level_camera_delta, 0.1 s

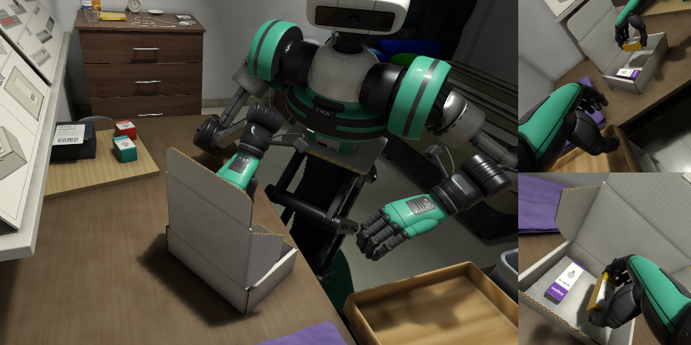R 10 521 592, 3 99 -10, -55 -7 -83, 66, tips 15 7 125, 21 88 125, 4 88 125, -12 83 122, -27 85 109. L 290 482 504, -17 98 5, 95 16 27, 57, tips 15 -11 124, 22 -84 126, 4 -83 126, -12 -83 121, -28 -85 109. Base. Camera 1402, 6 56 83, 99 -11 0

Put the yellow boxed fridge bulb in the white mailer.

R510501476497515504485t500511500i500494500m500495500r500500500l500500500 L500500500500500500499t500500500i500500500m500499499r500500500l499500500 B500500500
